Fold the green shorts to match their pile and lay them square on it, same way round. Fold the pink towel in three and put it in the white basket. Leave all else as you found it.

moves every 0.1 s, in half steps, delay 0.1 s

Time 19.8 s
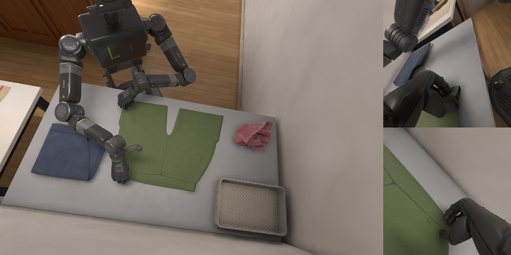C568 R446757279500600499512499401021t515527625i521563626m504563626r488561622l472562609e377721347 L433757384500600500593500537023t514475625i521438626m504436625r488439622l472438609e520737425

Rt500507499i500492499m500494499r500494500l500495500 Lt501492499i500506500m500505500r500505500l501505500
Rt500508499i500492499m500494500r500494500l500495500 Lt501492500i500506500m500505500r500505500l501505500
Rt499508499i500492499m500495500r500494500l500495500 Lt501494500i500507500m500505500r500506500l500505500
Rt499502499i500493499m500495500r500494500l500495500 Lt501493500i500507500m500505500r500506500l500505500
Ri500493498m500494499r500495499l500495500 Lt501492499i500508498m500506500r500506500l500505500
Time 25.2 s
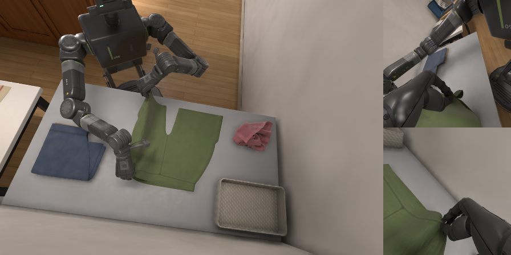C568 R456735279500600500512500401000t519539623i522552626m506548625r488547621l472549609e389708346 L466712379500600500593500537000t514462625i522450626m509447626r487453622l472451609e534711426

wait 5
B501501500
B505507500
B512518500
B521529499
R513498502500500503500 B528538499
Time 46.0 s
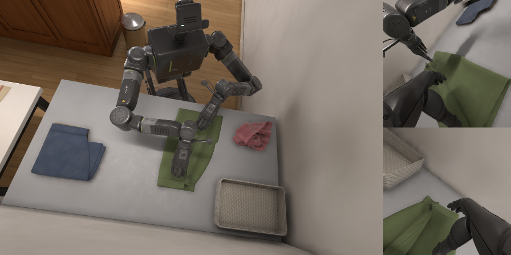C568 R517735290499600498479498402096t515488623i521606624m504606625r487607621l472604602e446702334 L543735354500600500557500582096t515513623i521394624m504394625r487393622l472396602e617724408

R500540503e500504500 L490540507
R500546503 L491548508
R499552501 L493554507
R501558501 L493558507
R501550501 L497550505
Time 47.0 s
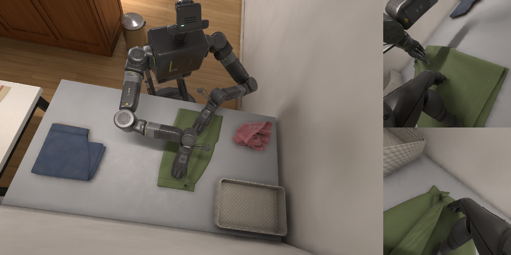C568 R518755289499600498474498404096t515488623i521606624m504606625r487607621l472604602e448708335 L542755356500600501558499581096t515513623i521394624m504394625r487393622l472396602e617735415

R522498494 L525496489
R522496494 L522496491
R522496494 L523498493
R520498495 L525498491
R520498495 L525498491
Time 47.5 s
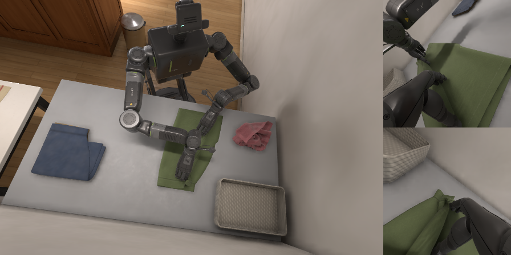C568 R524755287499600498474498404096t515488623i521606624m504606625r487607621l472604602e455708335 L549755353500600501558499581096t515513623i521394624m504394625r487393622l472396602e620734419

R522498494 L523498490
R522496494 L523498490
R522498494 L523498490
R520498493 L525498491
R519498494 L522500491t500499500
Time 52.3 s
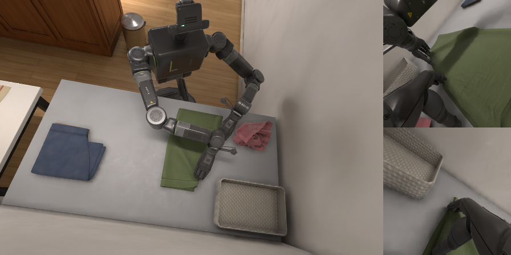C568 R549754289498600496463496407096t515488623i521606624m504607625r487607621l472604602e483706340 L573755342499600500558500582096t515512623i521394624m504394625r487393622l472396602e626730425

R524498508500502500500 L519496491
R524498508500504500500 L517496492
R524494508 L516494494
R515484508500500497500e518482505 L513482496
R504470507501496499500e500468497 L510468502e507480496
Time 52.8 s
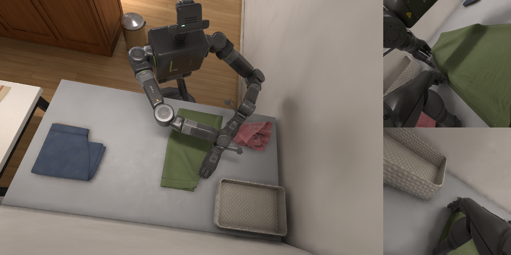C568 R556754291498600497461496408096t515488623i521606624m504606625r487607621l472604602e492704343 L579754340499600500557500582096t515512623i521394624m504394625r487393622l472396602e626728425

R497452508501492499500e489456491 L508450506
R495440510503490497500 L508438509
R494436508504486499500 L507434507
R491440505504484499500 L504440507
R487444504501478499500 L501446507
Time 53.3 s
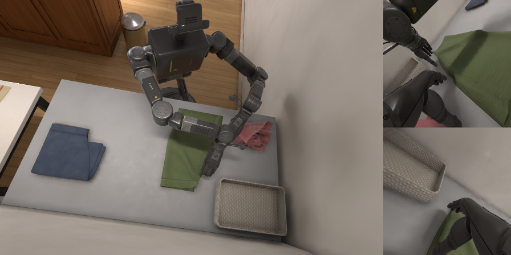C568 R556743292500600498467498406096t515488623i521606624m504606625r487607621l472604602e488696341 L582743341499600500557501582096t515512623i521394624m504394625r487393622l472396602e628723425

R479444503501472499500 L498448507
R470446503500470500500 L497450508
R463446501500470500500 L494452508
R456450499500468500500 L492454509
R451452496500468500500 L491458508
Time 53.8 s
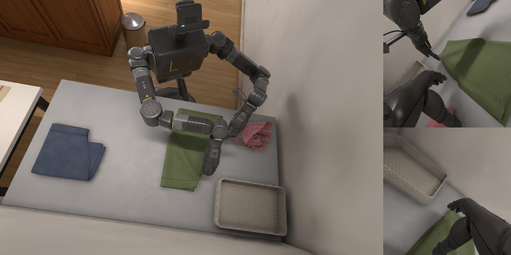C568 R551730293500600499490499401096t515488623i521606624m504606625r487607621l472604602e476689337 L582730343499600500557501582096t515512623i521394624m504394625r487393622l472396602e629717422

R444454494500468500500 L488460508
R441458494501470499500 L487466509
R448464496501476499500 L488472508
R459476496500482500500 L490482507
R477488499 L493490504
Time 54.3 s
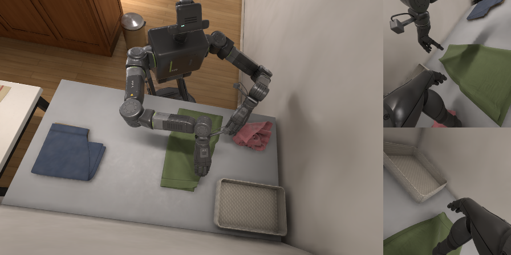C568 R537719291501600499517499402096t515488623i521606624m504606625r487607621l472604602e456685334 L579721345500600500557500582096t515512623i521394624m504394625r487393622l472396602e629713420

R492494500
hold
hold
hold
hold
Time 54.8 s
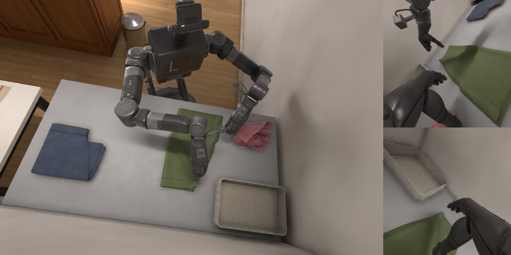C568 R535718290500600499520499402096t515488623i521606624m504606625r487607621l472604602e454685334 L579720345499600500557500582096t515512623i521394624m504394625r487393622l472396602e629713419

hold
B501501494
B504505481
B509509465
B513513450
B515515439
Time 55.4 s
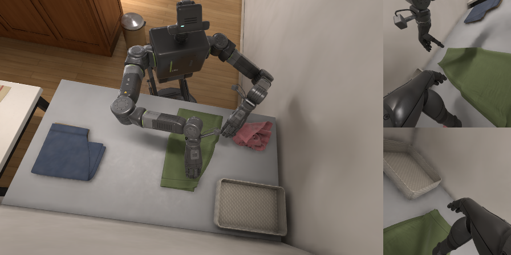C568 R524718286500600499510499401096t515488623i521606624m504606625r487607621l472604602e448685338 L573720336500600500565500576096t515512623i521394624m504394625r487393622l472396602e630713405

L500498500 B516516433
B517516433
B516516437
B513514445
B510510457
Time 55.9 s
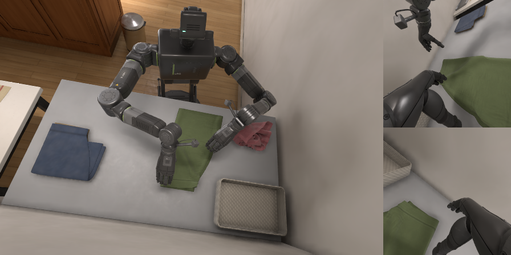C568 R498718280500600499488499401096t515488623i521606624m504606625r487607621l472604602e436685346 L556720318499600500580500560096t515512623i521394624m504394625r487393622l472396602e627713376

B507506472
B503503489
hold
hold
hold
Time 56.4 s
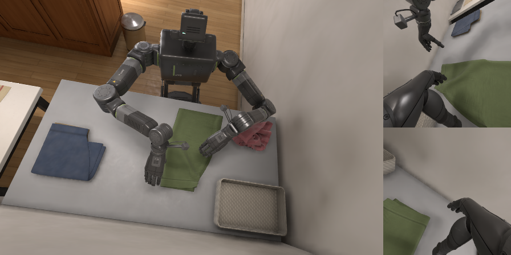C568 R489718279500600499481499402096t515488623i521606624m504606625r487607621l472604602e431685351 L550720313500600500584500554096t515512623i521394624m504394625r487393622l472396602e624713363

hold
hold
hold
hold
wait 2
R500502500500496500500t500505501i500499500m500499500r500498500l500499500 L495502491500498500500t500496501i500503501m500501500r500501500l500501500
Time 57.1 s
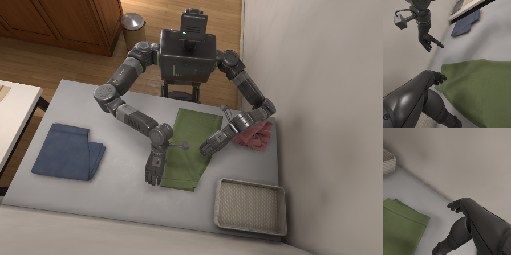C568 R489718279500600499481499402096t515488623i521606624m504606625r487607621l472604602e431685350 L550720313499600500584500554096t515512623i521394624m504394625r487393622l472396602e624713363

R503508500499492499500t500512501i500494501m500493500r500492500l500495503 L488508481500494500500t500487502i500512502m500507500r500507500l500505503
R504516499500488497500t500516501i500489501m500488500r500487500l500492504 L481514466501490501500t500483501i500516501m500512500r500512500l500508504
R504520499500486497500t500514501i500486501m500488500r500487500 L475516458501486501500t500486500i500513500m500512500r500511499
R506522497500484497500t500513500i500488500m500488500r500487500l501493503 L474518453501484501500t500489500i500510500m500512500r500511500l501507503
R507522499500484497500t500510500i500489500m500488500r500487500l501493503 L474518450501484501500t500493500i500511500m500512500r500512500l501507503
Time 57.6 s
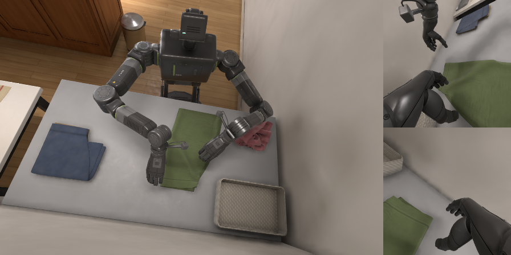C568 R491722278502600499491499400068t515507625i521589626m504592625r487590621l472595607e430688351 L546724304498600501579500562068t515493624i521412625m504408625r487407622l472405607e619714359

R507522499502484496500t500504500i500490500m500488500r500494500l500489502 L476520452501486501500t500493500i500505500m500512500r500512500l500511502
R507522499500482497500t500503500i500496500m500495500r500495500 L474520453501486501500i500505500m500505500r500504500l500508501
R507522499499482496500t500499500i500501500r500497500l500495500 L474520453501486501500t500501500i500501500r500504500l500505500
R507522499499482496500t500507499i500497499m500499499r500497500l500497500 L474518450501484501500t500495500i500504500m500501500l500503500
R507522499500484497500t500501500i500497500m500497500 L476518452501484501500t500499500i500501500m500502500r500502500l500502500
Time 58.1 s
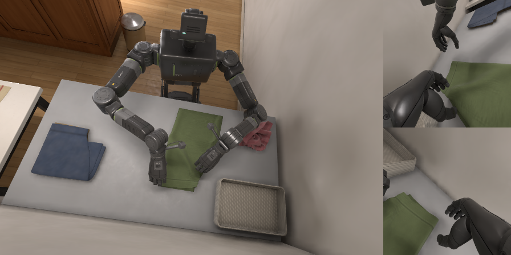C568 R493728277505600500507500400053t515514624i521582625m504582625r487581621l472583609e428693351 L540730291497600504570500571053t515487624i521421625m504418625r487419622l473417609e610715354

R509522498500484497500t500505500i500497500 L474518453500484503500t500495500i500503500r500501500
R509524498500484497500t500498500 L474520453500486503500t500501500i500499500
R509522498499482496500 L474520450500486503500m500501500
R507522499502482496500 L476518452501486501500
R507520499502484496500 L476518455501486501500
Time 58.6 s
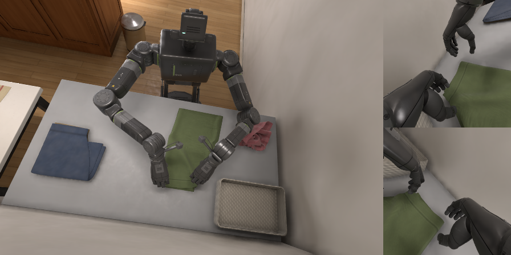C568 R495735277507600502522500402050t515514624i521579625m504579625r487580621l472582609e427697351 L533735279494600505561500580050t515485624i521421625m504420625r487420622l473418609e600715350

R506516497500488497500 L481514464501488501500
R506512500499490499500 L486510472501490501500
R504506502 L492504485
L497500497
R500498503
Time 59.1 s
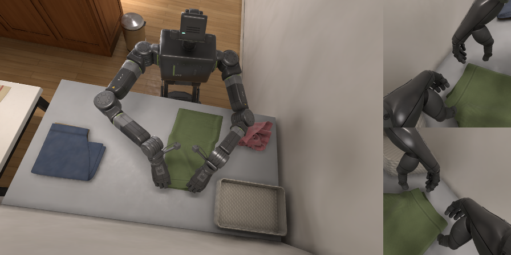C568 R496738276508600502528500404050t515514624i521579625m504579625r487580621l472582609e427699352 L530738272493600506555499583050t515485624i521421625m504420625r487420622l473418609e593714348

hold
hold
R503506500 L499506501497500500500
R507516496 L497516500
R512530495 L497530497
R512540492499500501500 L497538497499500501500
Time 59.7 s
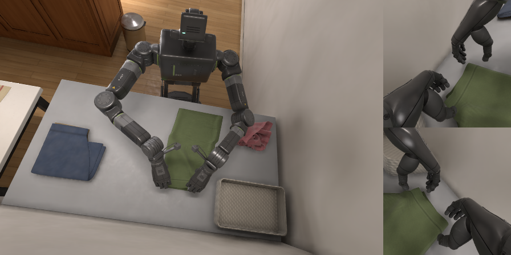C568 R497739276508600502528500404050t515514624i521579625m504579625r487580621l472582609e428700351 L530739272493600504555500583050t515485624i521421625m504420625r487420622l473418609e593715348

R512544495 L497544497497500500500
R509544498496500501500 L497544500496500501500e503520506
R504544499 L499546501
R501544501 L500544503
R501536501 L500536503499500499500
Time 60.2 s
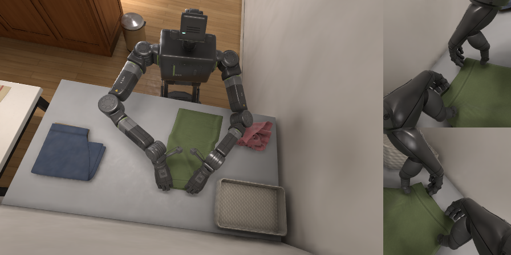C568 R499752274508600500528498404050t515514624i521579625m504579625r487580621l472582609e430706351 L529752271493600502555502583050t515485624i521421625m504420625r487420622l473418609e594722350

R500526503 L499526501
R500512503 L500512503
R500504503i500501500 L500504503
hold
hold
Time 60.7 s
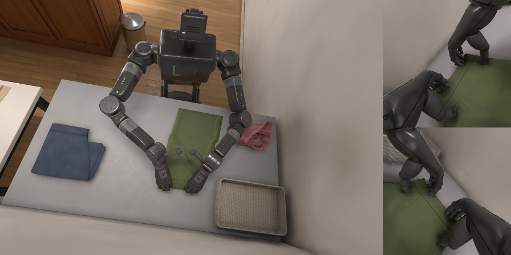C568 R499756274508600500528498404050t515514624i521579625m504579625r487580621l472582609e430708351 L529756271493600501555503583050t515486624i521421625m504421625r487420622l473418609e594723350

Rt500503500i500497500m500497500r500497500l500497500 L501502501t500497500i500503500m500503500r500503500l500503500
Rt500505500i500495500m500495500r500495500l500495500 Lt500495500i500505500m500505500r500505500l500505500
Ri500495500m500495500r500495500l500495500 Li500505500r500505500l500505500
Rt500505500i500495500m500495500r500495500l500495500 Lt500495500i500505500m500505500r500505500l500505500
Ri500495500m500495500r500495500l500495500 Li500505500m500505500r500505500l500505500
Rt500504500i500495500m500495500r500495500l500495500 Lt500496500i500506500m500505500r500506500l500505500
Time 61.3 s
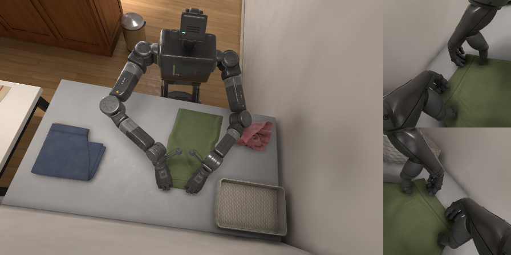C568 R499756274508600500529498404042t515517624i521575625m504574625r487575621l472576609e430708351 L529756271493600501555503583043t515483624i521425626m504425625r488425622l473424609e593723350

Rt500505500i500494500m500495500r500495500l500495500 Lt500495500i500506500m500505500r500506500l500505500
Ri500494500m500495500r500495500l500495500 Lt500495500i500506500m500505500r500506500l500505500
Rt500505500i500494500m500494500r500495500l500495500 Lt500494500i499507500m500505500r500506500l500505500
Rt500505500i500493500m500494500r500495500l500495500 Lt500494500i499507500m500505500r500506500l500505500
Rt500506500i500493500m500494500r500495500l500495500 Lt500493500i500508500m500506500r500506500l500505500
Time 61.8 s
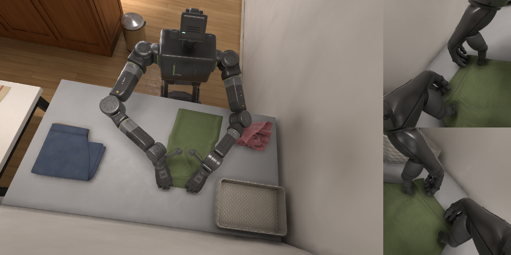C568 R499756274508600500529498404032t515520625i521568626m504568626r487567622l472568609e430708351 L529756271493600501555503583034t515480625i521431626m504431626r487434622l472432609e593723350

Rt500507499i500492499m500494499r500495500l500495500 Lt500493500i500509499m500506500r500506499l500505500
Rt499507499i500492499m500493499r500495500l501495500 Lt500492500i500510499m500506500r500507499l500505500
Rt499507499i500492499m500494499r500495500l501495500 Lt500492499i500509499m500506499r500506500l500505500
Rt499506500m500495500r500495500l500495500 Lt500491499i500508499m500506499r500505500l500505500
Rt500506500i499493499m500495500r500494500l500495500 Lt500491499i499508499m500506499r500506500l500505500
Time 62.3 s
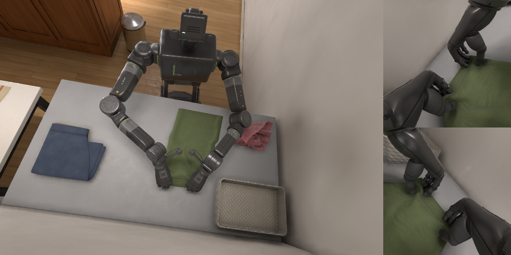C568 R499756274508600500528498404018t515526624i522558626m504559625r487558622l473559609e430708351 L529756271493600501555503583016t515472625i522442626m504439626r487444622l472441609e593723350

R500502503501500501500t500507500i499493500m500494500r500494500l500495500 Li499508499m500506500r500506499l500505500
Rt500508499i500493499m500493499r500494500l500495500 Lt500492499i500508498m500506499r500506499l500506500
R497504503t499509499i500492498m500493499r500494499l500495500 Lt499497499i500508497m500506499r500506499l501506500
Rt499508499m500493499r500494499l500496500 Lt499498499i500506498m500506499
Rt499508500m500493499 Li499502499m500506499
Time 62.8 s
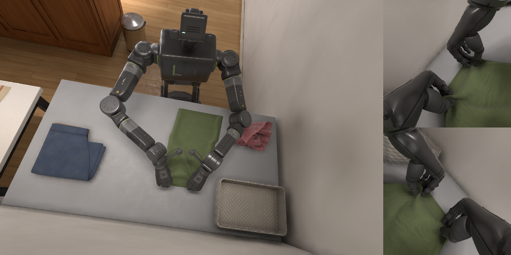C568 R500756274508600500529498404007t516531625i522552626m504554626r487551622l472552609e430708351 L528756271493600501555503583007t516468625i522448626m504444626r487450622l472449610e593723350

Rt500511497i499494498m500495498 Lt499495499m500501499
Rt502528490i498485494m501491495 Lt501480494i498509496m500504497
Rt504540480i497477489m501486493 Lt503466485i498517492m500508495
Rt505540478i496476488m501487493 Lt504458478i498522489m501512494
hold
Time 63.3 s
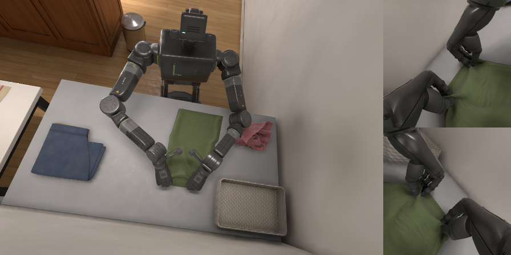C568 R499756274508600500529498404000t516538624i522550625m503549625r487547622l472549609e430708351 L528756271493600501555503583003t516465624i521448626m504446625r487452622l473451609e593723350

Rt505539478i496476487m502489494
Li497524489r501501500
hold
Lt504460478i497524488m499511494
Lt504459478i497524488m499512495
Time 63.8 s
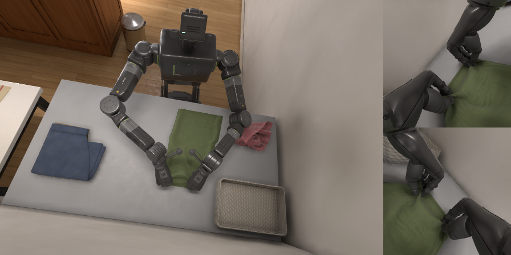C568 R499756274508600500529498404000t516539624i522550626m506548625r487547621l472549609e430708351 L528756271493600501555503583002t517465624i522449626m506447625r487453622l473451609e593723350

R498502504 L504500502
R500496506 L507494505i497525488m500512494
R500486508 L507486507t504458478
R501474513 L507474510m501512494
R501466516 L506466513i497525487
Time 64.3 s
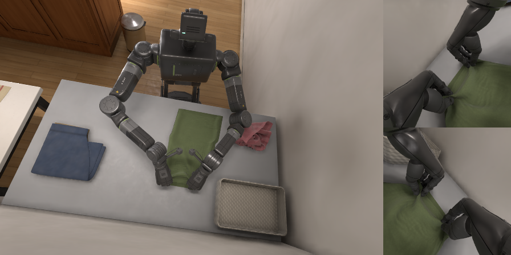C568 R500754275507600501529499404000t516539624i522550626m506549625r487547621l472549609e429707351 L529755272493600502555502583001t516465625i521449626m502449625r488453622l473451609e594723350

R499462517 L506462516
R499462514 L506462516
R502464514 L506462513
R501468513 L507466510
R501474510 L505472509
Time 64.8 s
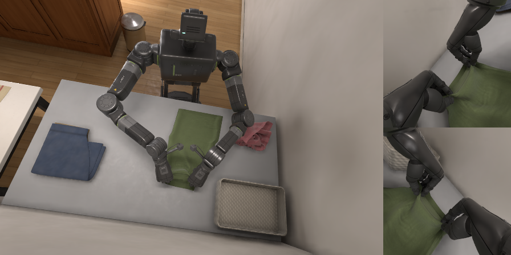C568 R500746278507600501528498404000t516539624i522550625m506549625r487547621l472549609e428703351 L529746275493600502555502583001t517464625i522448626m502449625r488453622l473451609e597720350

R500484508 L504482507
R498492504 L504490504
hold
hold
hold
